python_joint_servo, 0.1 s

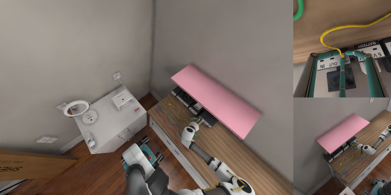R joints 87 39 -119 119 4 -79 66, 684 -100 797, 84 -5 -54, 41 70 58, 21, tips 0 -18 199, 15 9 200, -13 8 200. Torso joints 254. Base. Camera 129 42 1759, 30 36 -88, 76 -65 -1
arm.servo_j([1.519, 0.675, -2.075, 2.084, 0.075, -1.371, 1.157])
arm.gripper.move(0.021)
arm.move_thumb(0.000, -0.018, 0.199)
arm.move_index(0.015, 0.009, 0.200)
arm.move_middle(-0.013, 0.008, 0.200)
torso.move(0.254)
base.move(0.000, 0.000, 0.000)

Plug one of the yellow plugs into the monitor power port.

arm.servo_j([1.532, 0.673, -2.091, 2.095, 0.078, -1.379, 1.119])
arm.gripper.move(0.022)
arm.move_thumb(0.000, -0.018, 0.200)
arm.move_middle(-0.014, 0.009, 0.200)
